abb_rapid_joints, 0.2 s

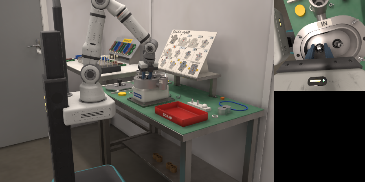R joints 19 5 134 25 50 -125, 390 -38 141, 1 34 -94, 100 -3 0, 30. Torso joints 420. Base. Camera -307 -1525 529, 38 89 -27, 92 -40 -2
MoveAbsJ [19.3,5.3,133.5,25.2,50.3,-125.3], vmax, fine, tool0;
g_MoveTo 30.0;
Set_torso [419.5];
Set_base [0.0,0.0,0.0];

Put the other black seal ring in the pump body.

MoveAbsJ [19.3,5.8,133.8,25.5,49.6,-125.6], vmax, fine, tool0;
g_MoveTo 21.7;
Set_base [0.2,0.0,0.0];
